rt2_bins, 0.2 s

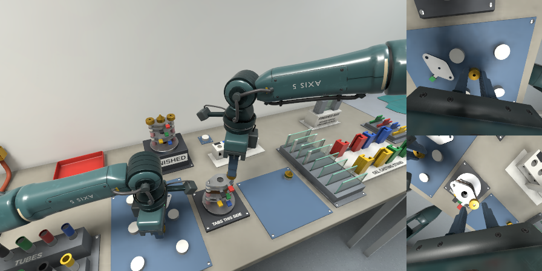R 464 -79 144, -1 0 -100, 98 -22 -1, 35. L 366 108 23, 0 0 -100, -100 -4 0, 25. Base. Head 0 37. Camera 116 0 505, 80 0 -60, -1 -100 0

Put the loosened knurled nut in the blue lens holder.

0 128 128 128 128 128 128 174 128 128 122 128 128 128 172 128 128 128 128 128
